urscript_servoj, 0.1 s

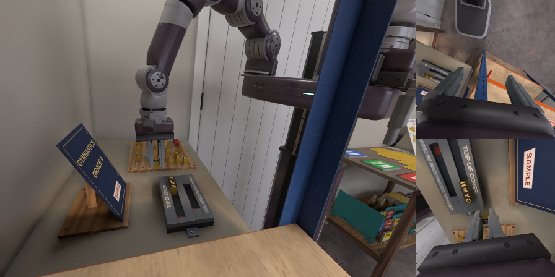R joints -4 58 18 82 2 25 110, 477 -154 927, -7 1 -100, 95 -31 -6, 17. L joints 5 5 19 142 0 13 -5, 269 208 1111, 0 0 -100, 0 100 0, 94. Torso joints 878. Base. Camera 671 307 1166, -60 -74 -30, -79 60 11
servoj([-0.0764, 1.0173, 0.3090, 1.4344, 0.0336, 0.4435, 1.9267]) # right
rq_move(209) # right
servoj([0.0907, 0.0859, 0.3358, 2.4841, -0.0078, 0.2312, -0.0830]) # left
rq_move(0) # left
set_torso([0.878])
set_base([0.000, 0.000, 0.0000])

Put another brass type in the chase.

servoj([-0.1897, 1.0466, 0.2896, 1.3927, 0.0914, 0.5060, 1.9893]) # right
rq_move(228) # right
servoj([0.0916, 0.0860, 0.3359, 2.4840, -0.0043, 0.2309, -0.0874]) # left
set_base([0.000, 0.000, -0.0001])
